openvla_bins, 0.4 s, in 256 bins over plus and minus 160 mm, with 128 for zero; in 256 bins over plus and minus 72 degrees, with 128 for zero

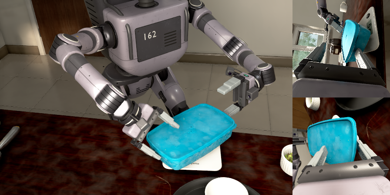R 53 122 934, 71 57 42, -52 82 -22, 94. L 239 19 1007, -78 47 -42, 14 79 60, 94. Camera 705, -7 -83 -55

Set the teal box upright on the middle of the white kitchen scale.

130 138 134 128 128 128 254 130 138 134 128 128 128 255
